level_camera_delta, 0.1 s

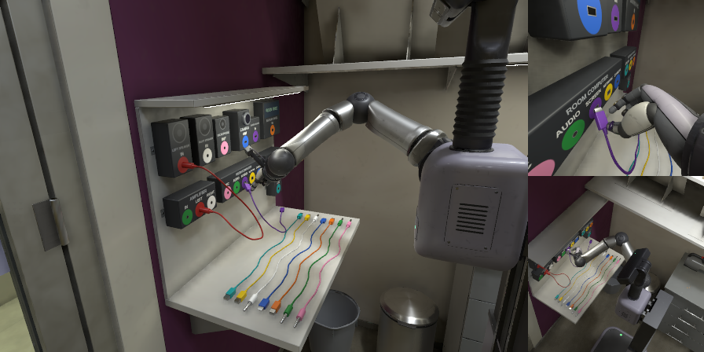R -46 319 946, -66 68 33, 42 -2 90, 5, tips 3 26 103, 14 50 105, 5 37 59, -8 34 53. Base. Camera 534, -1 30 96, 100 4 0

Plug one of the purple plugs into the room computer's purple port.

R498499502500500501516t514488501i499511500m500500503r500500503 B500500500
